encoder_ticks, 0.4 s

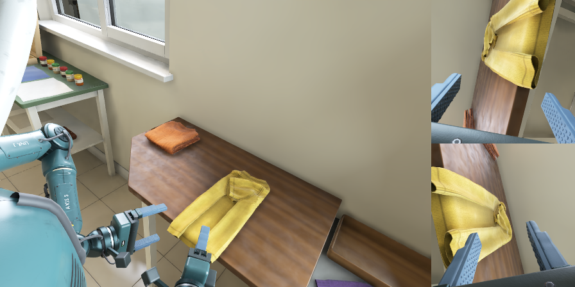R joints 66 46 -121 135 -45 -72 22, 392 -63 91, 87 47 -14, 17 -3 98, 56. L joints 64 34 -126 131 -36 -94 23, 378 78 44, 94 -24 -24, -25 0 -97, 99. Torso joints 354. Base. Camera 97 -248 614, 70 44 -56, 60 -79 12
2801,2567,677,3583,1540,1227,2300,56,2774,2438,614,3542,1634,978,2310,99,354,0,0,2048

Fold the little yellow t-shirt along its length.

2734,2548,674,3598,1579,1081,2272,56,2773,2438,614,3540,1633,978,2311,99,355,0,0,2048
